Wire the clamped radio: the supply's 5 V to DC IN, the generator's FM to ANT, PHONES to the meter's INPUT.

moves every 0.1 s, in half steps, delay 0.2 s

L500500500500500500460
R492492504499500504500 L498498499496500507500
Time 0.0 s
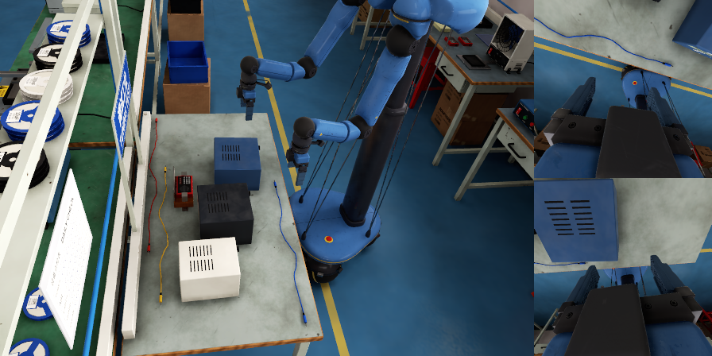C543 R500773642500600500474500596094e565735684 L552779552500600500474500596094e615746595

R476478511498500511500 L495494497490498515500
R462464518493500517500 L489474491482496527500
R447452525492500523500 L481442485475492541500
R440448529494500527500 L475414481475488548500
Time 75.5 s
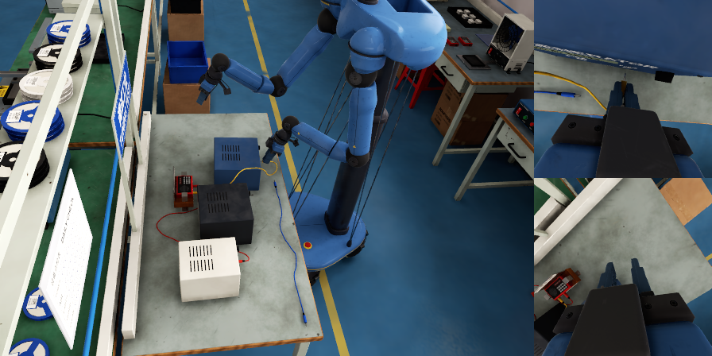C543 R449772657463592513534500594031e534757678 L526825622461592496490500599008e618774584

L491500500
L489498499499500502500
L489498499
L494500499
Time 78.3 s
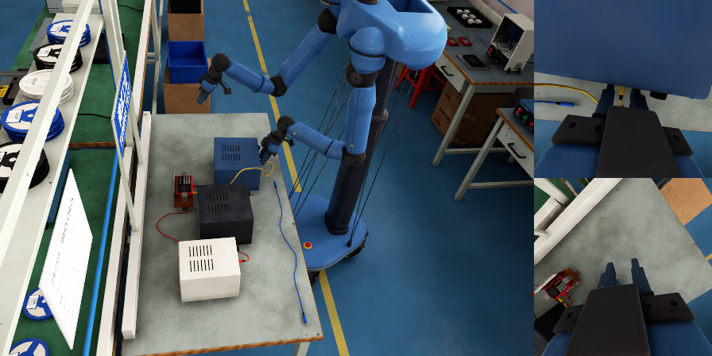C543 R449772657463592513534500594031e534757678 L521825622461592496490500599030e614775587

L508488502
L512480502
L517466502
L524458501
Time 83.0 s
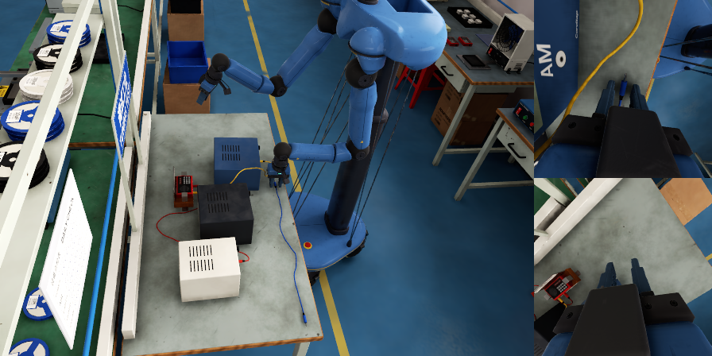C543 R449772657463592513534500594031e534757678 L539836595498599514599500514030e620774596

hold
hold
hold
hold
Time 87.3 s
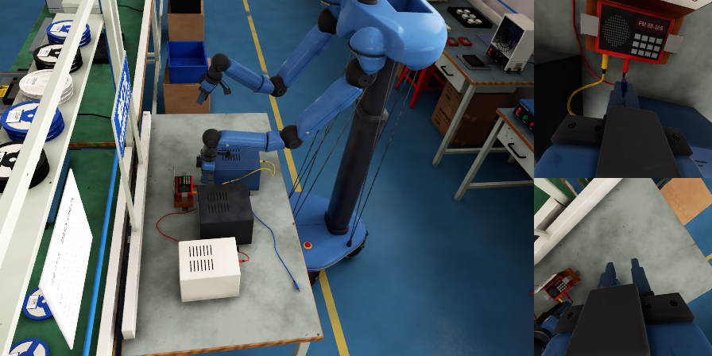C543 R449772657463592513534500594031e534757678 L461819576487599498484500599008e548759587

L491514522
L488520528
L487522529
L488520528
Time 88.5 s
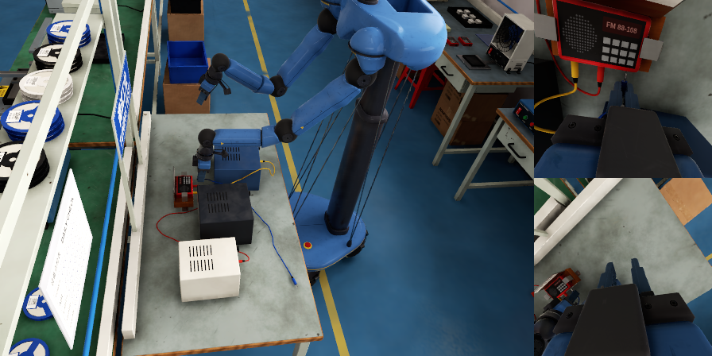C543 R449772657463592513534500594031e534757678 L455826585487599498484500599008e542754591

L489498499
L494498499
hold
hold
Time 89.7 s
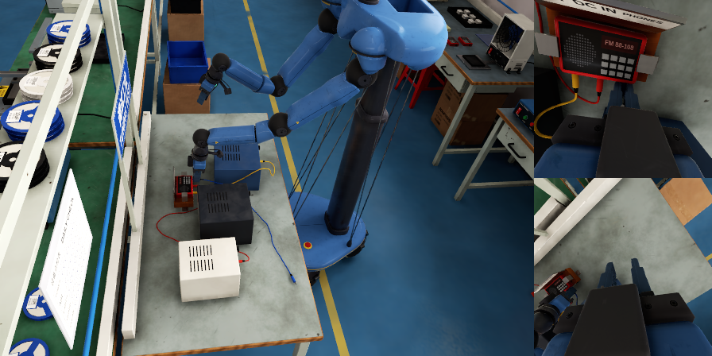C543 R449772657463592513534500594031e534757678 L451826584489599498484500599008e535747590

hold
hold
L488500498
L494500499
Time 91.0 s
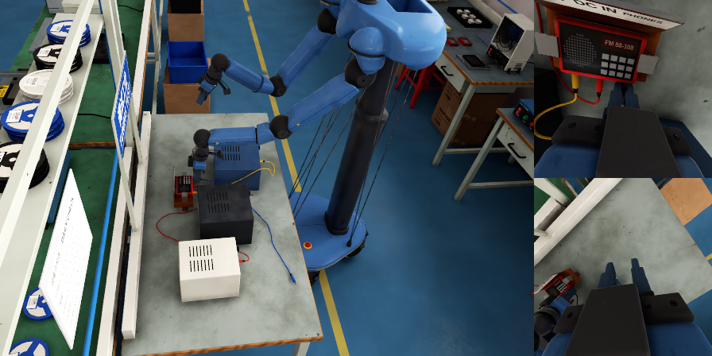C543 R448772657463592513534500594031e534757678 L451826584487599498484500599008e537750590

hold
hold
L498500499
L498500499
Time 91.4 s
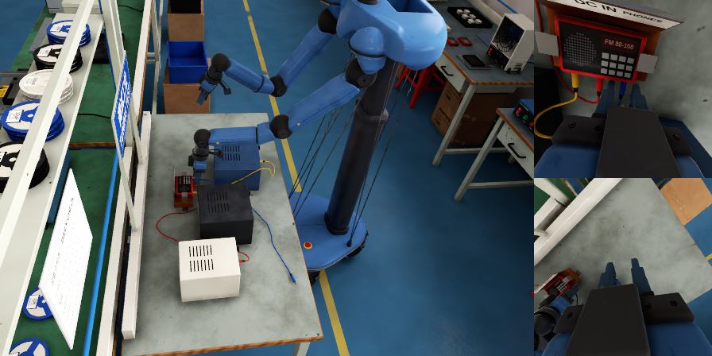C543 R449772657463592513534500594031e534757678 L451826584487599498484500599030e537749590

L500496500
L504488500
L506476501
L511462501
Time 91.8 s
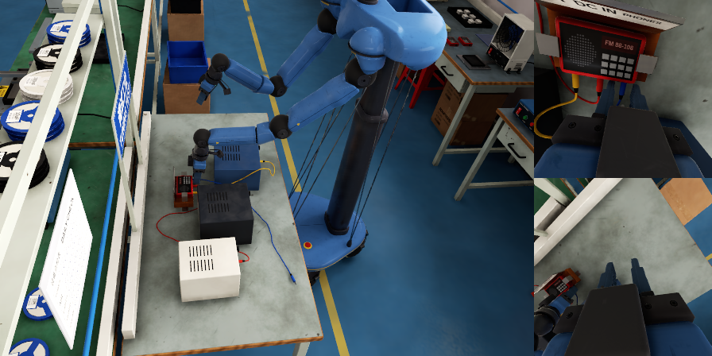C543 R448772657463592513534500594031e534758678 L451825584487599498484500599030e537749590

L512454502
L510458503
L506468501
L504484500
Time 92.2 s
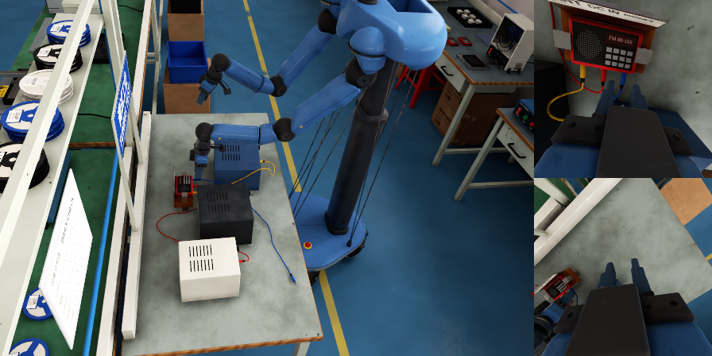C543 R449772657463592513534500594031e534757678 L453817585486599498484500599030e540753590

hold
hold
L513480484496492498500
L527460465494482499500
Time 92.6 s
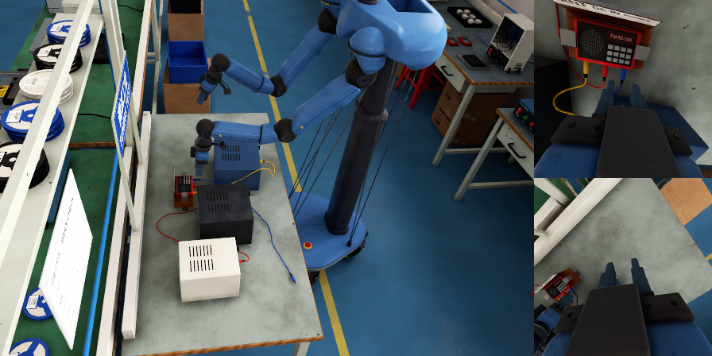C543 R448772657463592513534500594031e534757678 L454814585487599498484500599030e542754590

L541446447491472500500
L556438432489466499500
L564436421488462501500
L569440412490458502500
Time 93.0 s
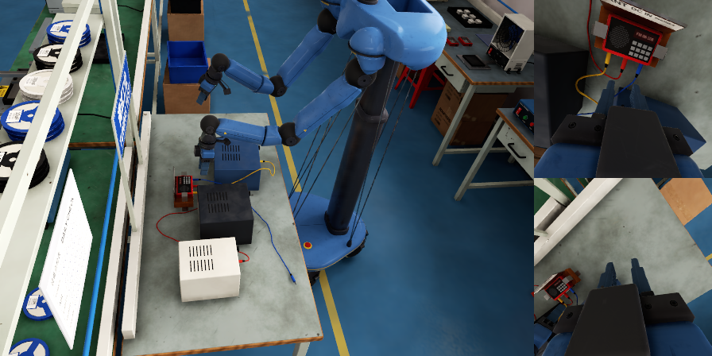C543 R448772657463592513534500594031e534757678 L461804576488599491468505595030e546757589

L573452407492456503500
L575462404491456504500
L577474400493456505500
L578482399495454506500
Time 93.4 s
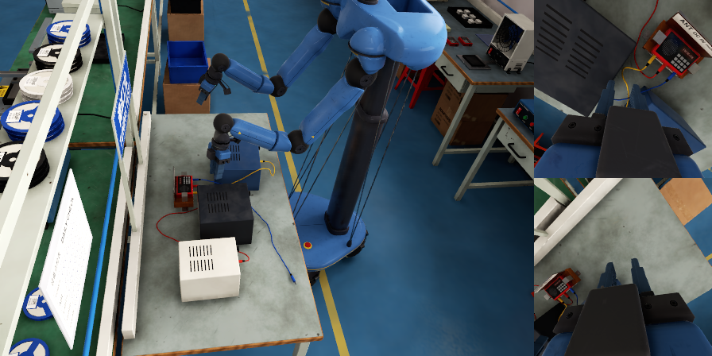C543 R448772657463592513534500594031e534757678 L476792556490598480440510579030e554762584

L578488399496454507500
L578494399496456507500
L579500401495456504500
L580504402495456504500
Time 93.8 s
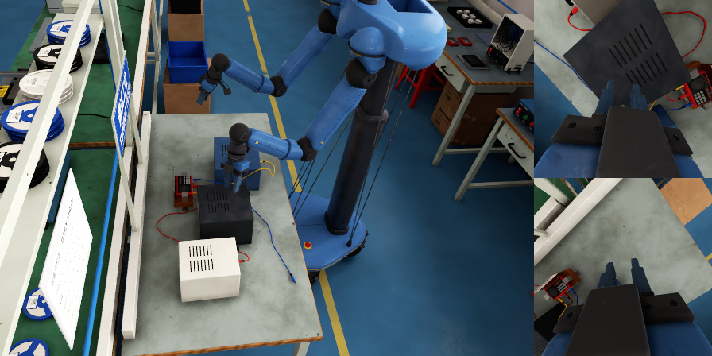C543 R449772657463592513534500594031e534757678 L494788533493596474416508554030e563766578

L582512403496456507500
L582518408496456507500
L583526410495458504500
L584536413494458503500
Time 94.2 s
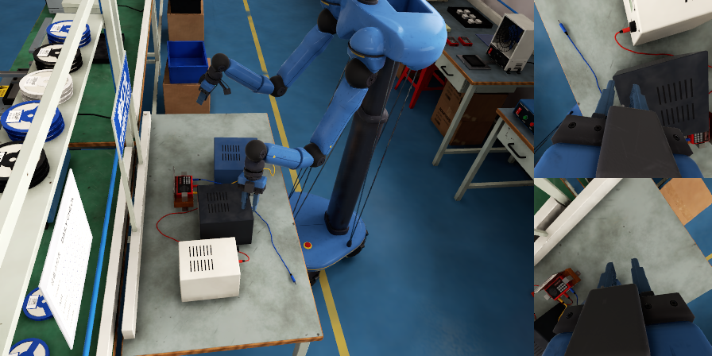C543 R448772657463592513534500594031e534757678 L512790512498595470403504522030e571768572

L585548420494460503500
L584558426493462501500
L583566433493464501500
L580570438493466501500
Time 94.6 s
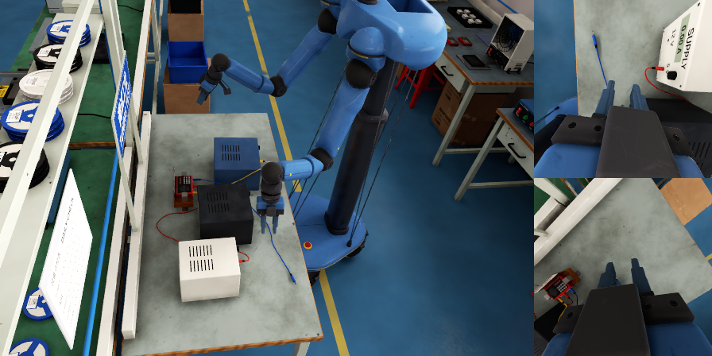C543 R449772657463592513534500594031e534757678 L531800493505594467401502490030e578770569

L570566448494472499500
L558560458494478499500
L544548467496484500500
L531538476497490501500
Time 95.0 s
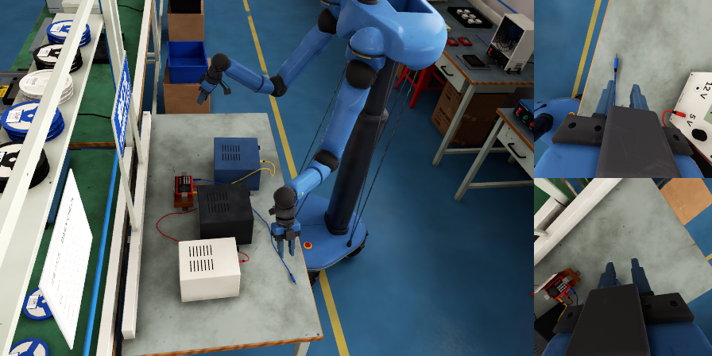C543 R449772657463592513534500594031e534757678 L548814480513593465406501466030e583770567

L516524483497496501500
L506512488
L503504495
L500502500
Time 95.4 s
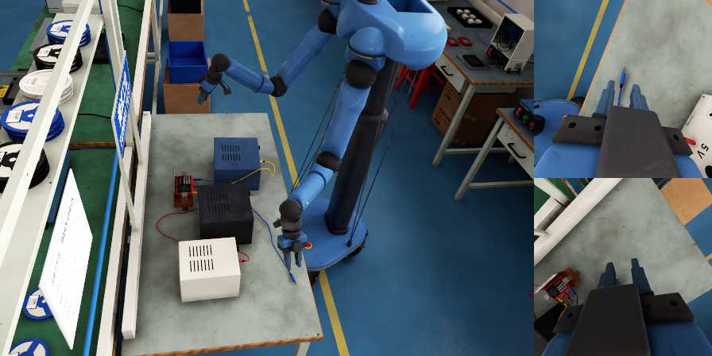C543 R449772657463592513534500594031e534757678 L554822475515592465408500460030e585770565

hold
hold
L501510498
L502522496500502500500
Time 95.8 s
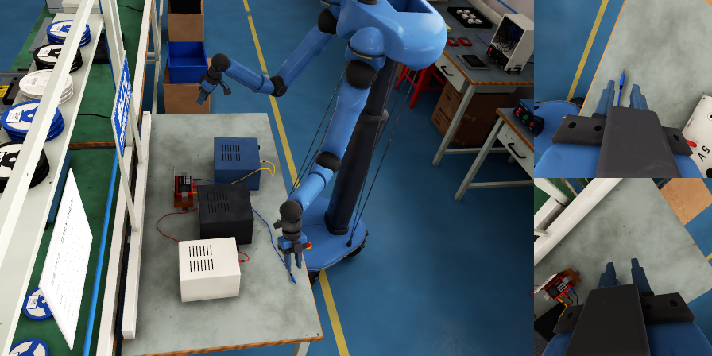C543 R449772657463592513534500594031e534757678 L554823474515592464408500460030e585770565

L503530495
L503536495
L502534492
L503528495
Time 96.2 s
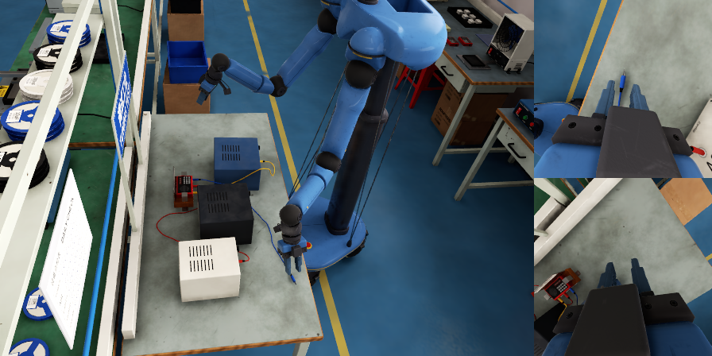C543 R449772657463592513534500594031e534757678 L554828474515592464408500461030e585770564

L502522496
L502516496
L501508498
L502504501
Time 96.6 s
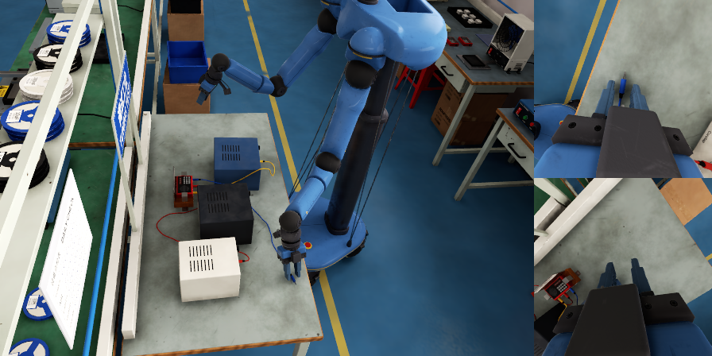C543 R449772657463592513534500594031e534757678 L554834472515592464408500461030e584769563

hold
hold
hold
L500500500500500500470
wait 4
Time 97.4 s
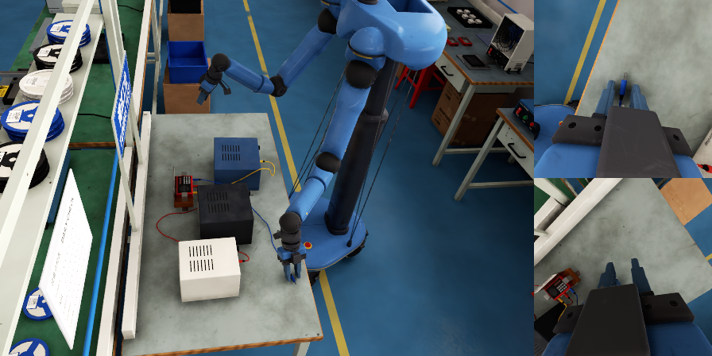C543 R449772657463592513534500594031e534757678 L555835472515592464408500461030e584769563

hold
hold
hold
hold
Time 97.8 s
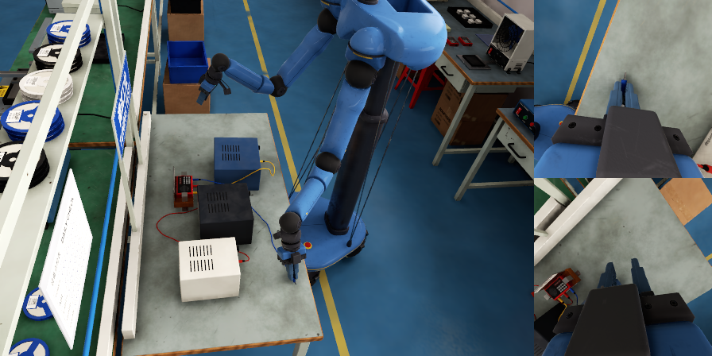C543 R449772657463592513534500594031e534757678 L555835472515592464408500461008e584769563

hold
L500474500
L497446505501506498500
L487436529504524497500
L478440556505544498500
L469454572507558499500
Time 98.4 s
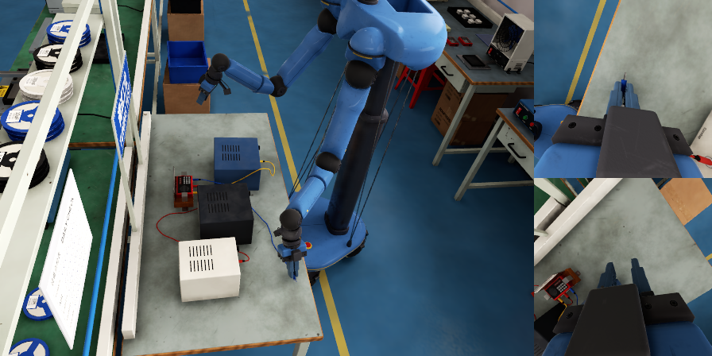C543 R448772657463592513534500594031e534757678 L554829473515592464407500463008e585770564

L465470581507566499500
L463484584507568499500
L463494584506568501500
L463498584504568502500
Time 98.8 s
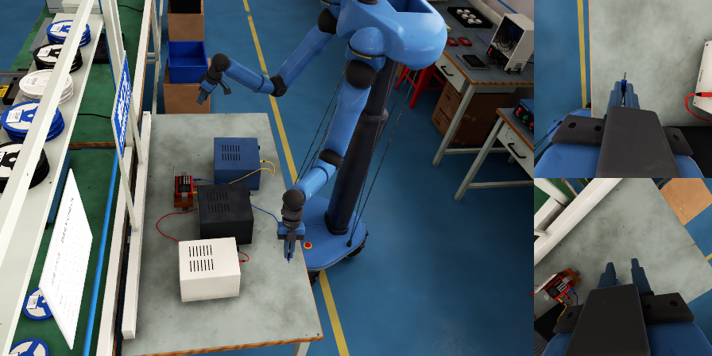C543 R449772657463592513534500594031e534757678 L548819487501594465400502503008e590774575

L462498586503568504500
L462500586503568504500
L462504586501566503500
L461506583500566504500
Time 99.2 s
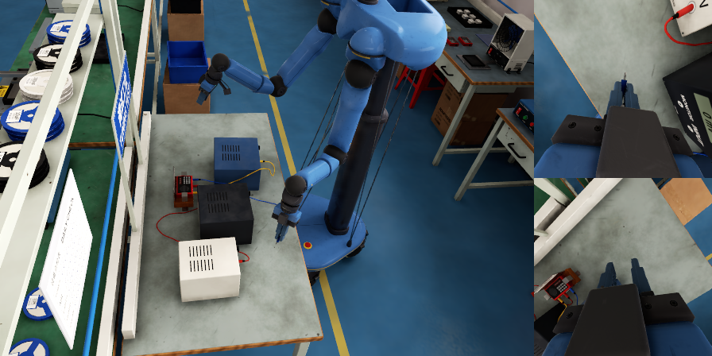C543 R448772657463592513534500594031e534757678 L539818506483594472415500553008e596776586

L460506581499566506500
L461506570497558505500
L464510560497550505500
L465512545497538505500
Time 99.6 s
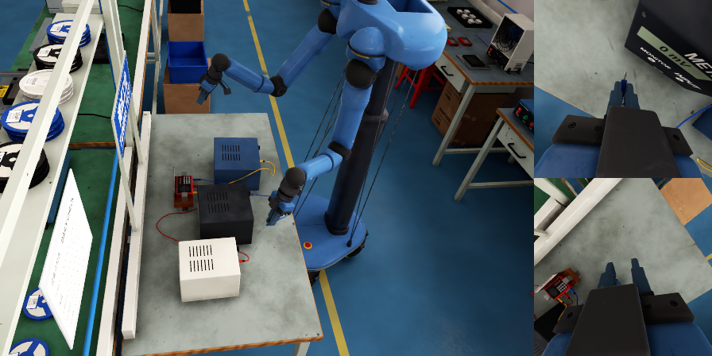C543 R449772657463592513534500594031e534757678 L531819525469594484452499588008e601776594

L469514529498524504500
L476510515499512502500
L487506502
hold
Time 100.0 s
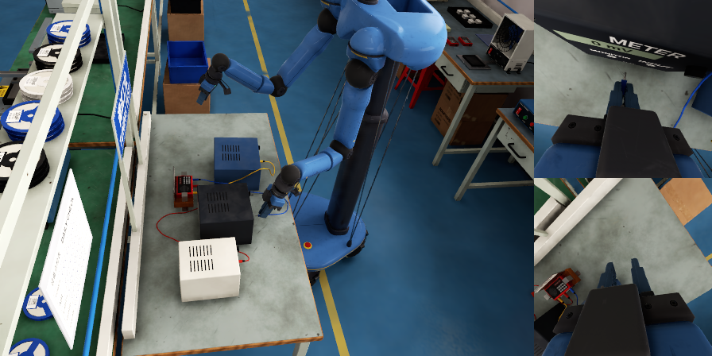C543 R449772657463592513534500594031e534757678 L523821535462592492480500598008e602776595

hold
L500498500
hold
L499500502
L497504510
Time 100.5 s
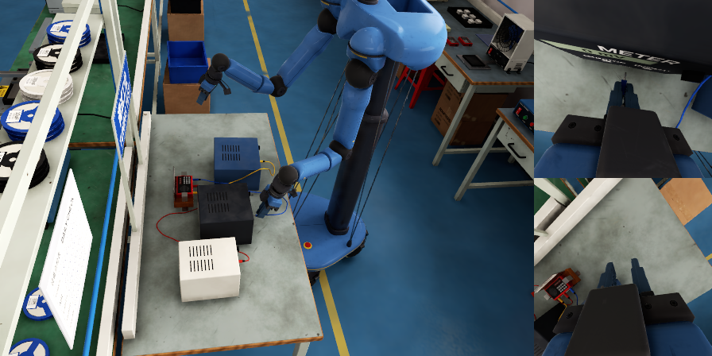C543 R449772657463592513534500594031e534757678 L521822536462592493482500598008e602776594

L496506521
L494508529
L492508532
L492508528
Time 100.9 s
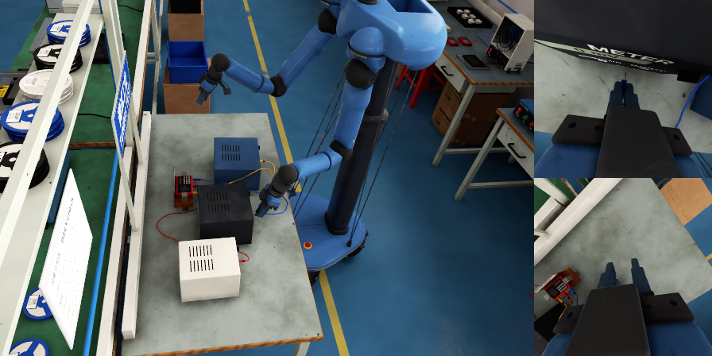C543 R448772657463592513534500594031e534757678 L520823538462592493482500598008e603776595

L494506520
L496504516
L497502510
L495502504
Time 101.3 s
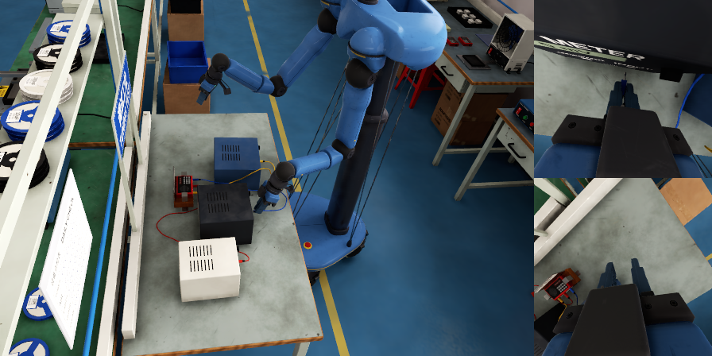C543 R449772657463592513534500594031e534757678 L519825544462592493482500598008e605776596

L493500501
L489498499
L490498497
L490500497
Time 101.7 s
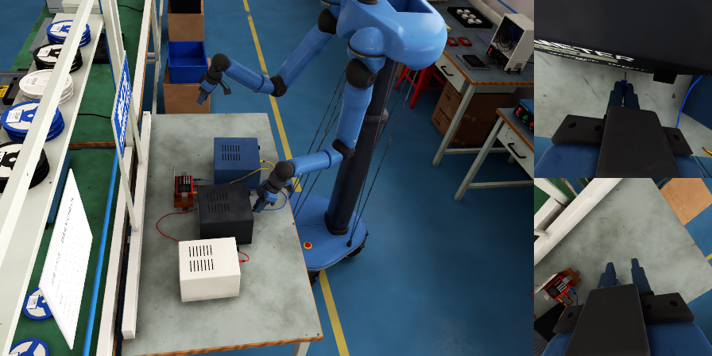C543 R449772657463592513534500594031e534757678 L518825545462592493482500598008e605776596

L489500499
L494498499
hold
hold
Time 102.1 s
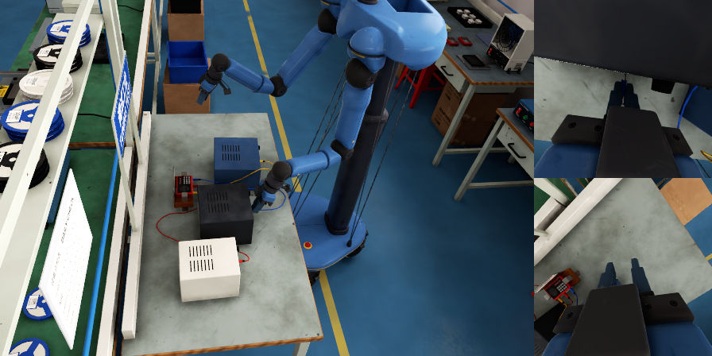C543 R449772657463592513534500594031e534757678 L515825545462592493482500598008e603776595

L494500499
L488500498
L484498496
L482498495
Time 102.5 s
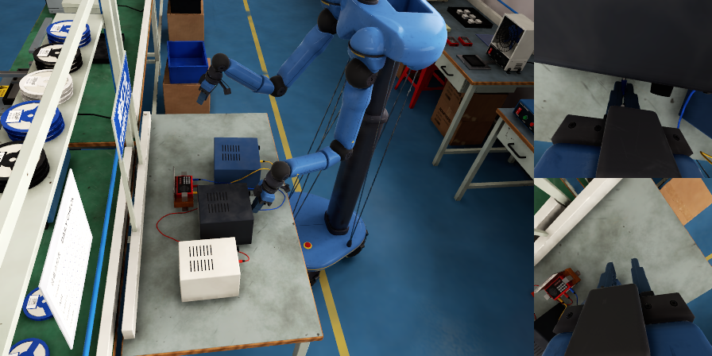C543 R449772657463592513534500594031e534757678 L515825545462592493482500598008e602776594

L479498496
L479498496
L484498496
hold
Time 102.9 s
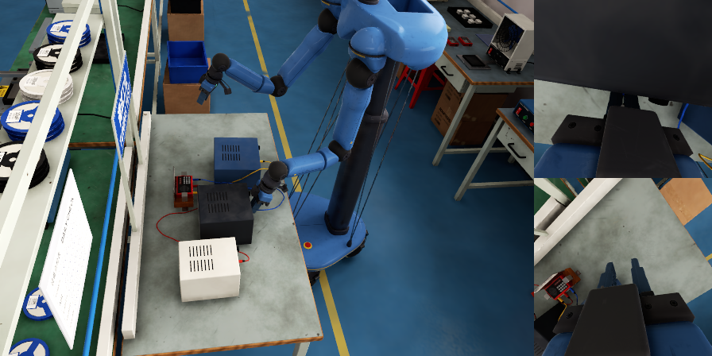C543 R449772657463592513534500594031e534757678 L513825544463593493482500598008e600776593

hold
L490498497
L495498497
L500498500
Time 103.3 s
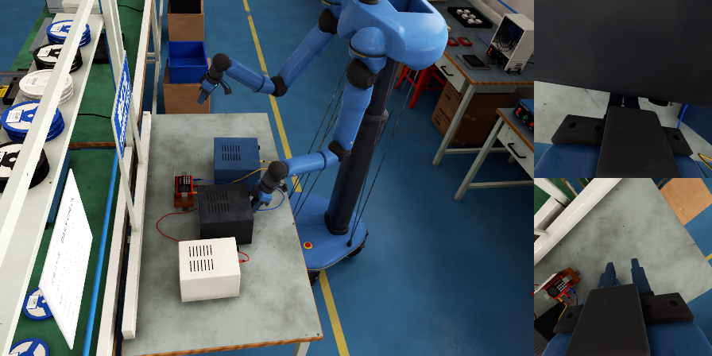C543 R449772657463592513534500594031e534757678 L513825544464593493482500598008e600776593

L504498500
hold
L504498502
hold
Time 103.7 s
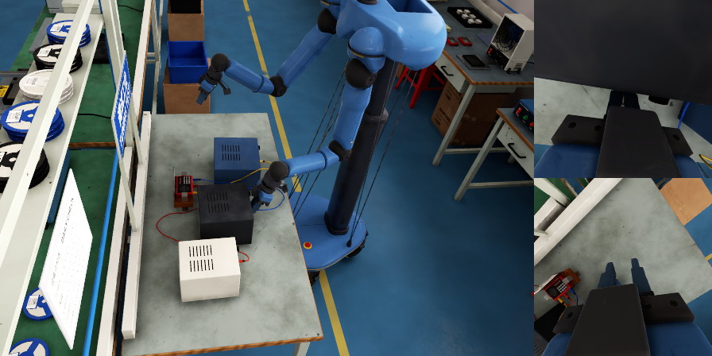C543 R448772657463592513534500594031e534758678 L513825544462592493482500598008e601776594

hold
L504500502500500500522
hold
L502498501
hold
L500498500
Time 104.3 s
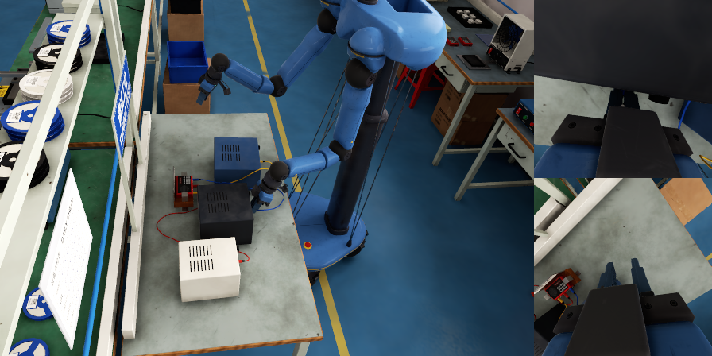C543 R448772657463592513534500594031e534757678 L513825544461592493482500598008e602776594

L498500499
hold
L502496501
L506488501
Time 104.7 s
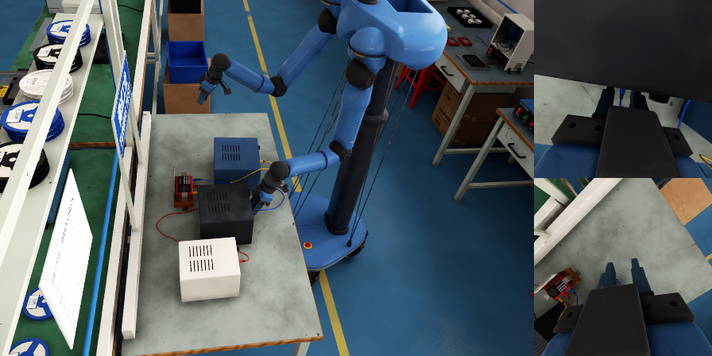C543 R449772657463592513534500594031e534757678 L513825544461592493482500598030e601776594

L512478502
L521466504
L522458505
L521462504
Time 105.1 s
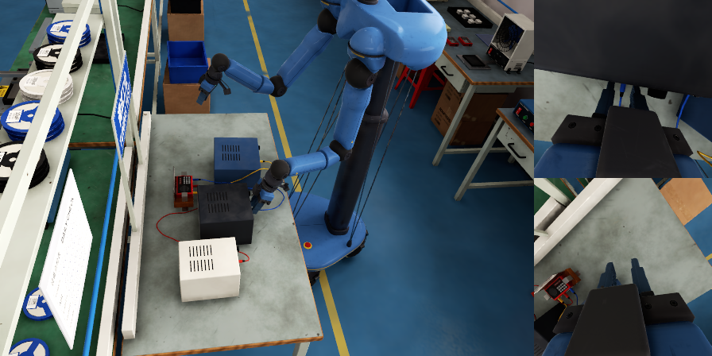C543 R448772657463592513534500594031e534757678 L514822544462592493482500598030e602776594

L517472502
L508484502
L502494501
hold
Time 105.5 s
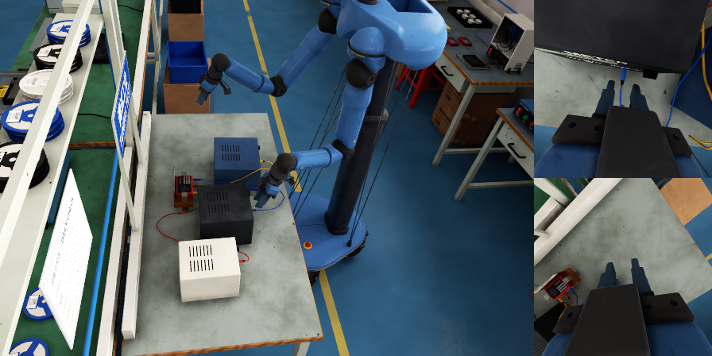C543 R449772657463592513534500594031e534757678 L519814545461592493482500598030e604776596

hold
L515498492502502492540
L531496480506502485540
L541490460507488481540
